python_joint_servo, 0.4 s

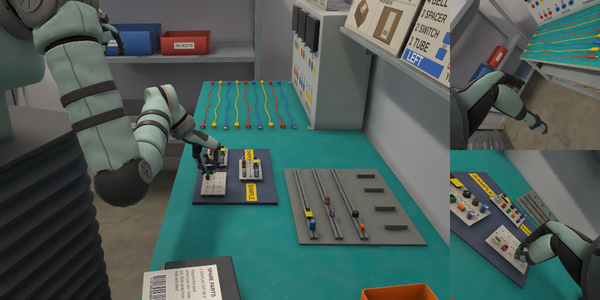R joints -13 25 -11 125 27 -123 124, 290 -364 56, 0 0 -100, 36 -93 0, 1, tips 13 28 105, 14 48 106, 5 37 58. L joints 49 12 -22 96 53 -123 78, 554 83 256, 0 0 -100, -100 0 0, 81, tips 13 10 103, 18 -89 104, 3 -89 105. Torso joints 309. Base. Camera -493 -743 511, 84 35 -42, 38 -92 -2
right.servo_j([-0.220, 0.441, -0.189, 2.185, 0.470, -2.151, 2.168])
right.gripper.move(0.001)
right.move_thumb(0.013, 0.028, 0.105)
right.move_index(0.014, 0.048, 0.106)
right.move_middle(0.005, 0.037, 0.058)
left.servo_j([0.853, 0.218, -0.376, 1.668, 0.921, -2.140, 1.356])
left.gripper.move(0.081)
left.move_thumb(0.013, 0.010, 0.103)
left.move_index(0.018, -0.089, 0.104)
left.move_middle(0.003, -0.089, 0.105)
torso.move(0.309)
base.move(0.000, 0.000, 0.000)

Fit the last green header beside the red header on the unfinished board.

right.servo_j([-0.218, 0.456, -0.225, 2.143, 0.444, -2.102, 2.188])
right.gripper.move(0.000)
right.move_thumb(0.013, 0.032, 0.104)
right.move_index(0.014, 0.044, 0.105)
